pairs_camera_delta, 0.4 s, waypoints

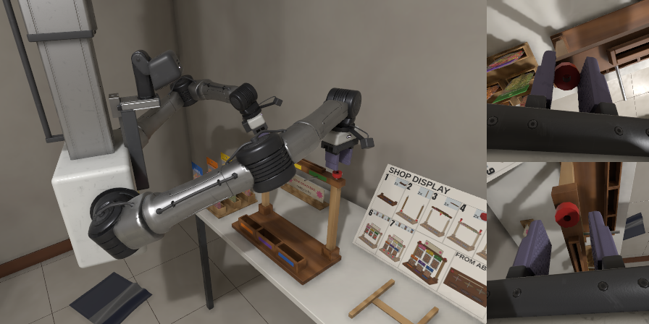R 270 0 977, 4 90 44, -81 29 -51, 42. L 79 -85 1232, 46 77 44, 12 44 -89, 27. Camera 801, -4 -90 -44

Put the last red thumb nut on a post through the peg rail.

R: position x=+1 y=+29 z=+16 rotation rx=-0.2 ry=-0.2 rz=-0.1 | L: position x=+0 y=+0 z=+0 rotation rx=+0.0 ry=+0.0 rz=-0.1 grip=-12
